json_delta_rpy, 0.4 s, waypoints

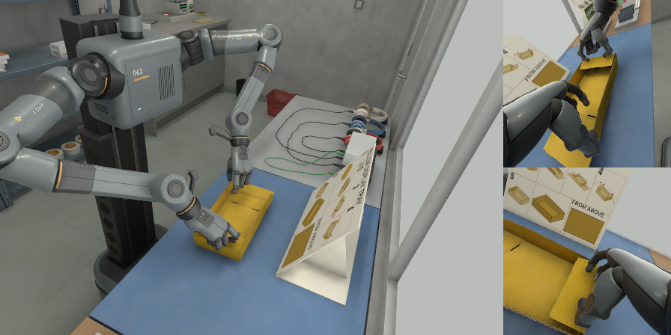R 503 -184 875, -4 28 -96, 100 7 -2, 34, tips 16 12 110, 27 81 113, 6 44 75, -13 40 67. L 419 27 891, -11 -8 -99, -77 64 3, 32, tips 17 -13 114, 27 -80 117, 6 -44 74, -13 -40 66. Camera 829 -698 1541, -36 74 -56, 87 49 10

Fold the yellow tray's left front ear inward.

{"right": {"position": {"x": 2.1, "y": -6.1, "z": -16.3}, "rotation": {"roll": -0.4, "pitch": -0.5, "yaw": -0.2}, "grip": 0.33, "thumb": {"thumb_x": -4.1, "thumb_y": 3.0, "thumb_z": 3.0}, "index": {"index_x": 0.1, "index_y": -0.2, "index_z": 0.7}, "middle": {"middle_x": 0.0, "middle_y": 0.0, "middle_z": -0.5}, "ring": {"ring_x": 0.0, "ring_y": -0.7, "ring_z": 0.1}}, "left": {"position": {"x": -14.1, "y": 6.1, "z": -8.9}, "rotation": {"roll": 3.3, "pitch": 4.5, "yaw": 4.8}, "grip": 0.16, "thumb": {"thumb_x": 0.5, "thumb_y": -5.9, "thumb_z": -2.9}, "index": {"index_x": -0.1, "index_y": 5.6, "index_z": -3.3}, "middle": {"middle_x": 0.0, "middle_y": 0.4, "middle_z": -1.2}, "ring": {"ring_x": 0.0, "ring_y": -0.3, "ring_z": -1.4}}}
